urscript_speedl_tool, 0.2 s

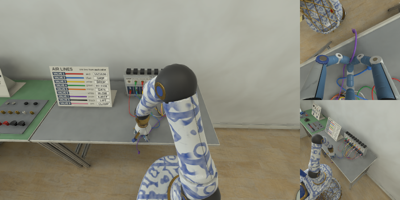R -39 723 349, -1 100 1, -52 -1 85, 0, tips 0 -9 133, 5 5 133, -7 4 134. Base. Head 0 48. Camera 1594, 0 74 67, 100 0 0

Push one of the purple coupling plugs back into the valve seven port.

speedl(in_tool([0.002, 0.000, -0.023, 0.00, 0.00, 0.00]), a=5)
rq_move(255)
set_thumb([0.000, 0.000, 0.000])
set_index([0.000, 0.000, 0.000])
set_middle([0.000, 0.000, 0.000])
set_base([0.000, 0.000, 0.00])
set_head([0.00, 0.00])
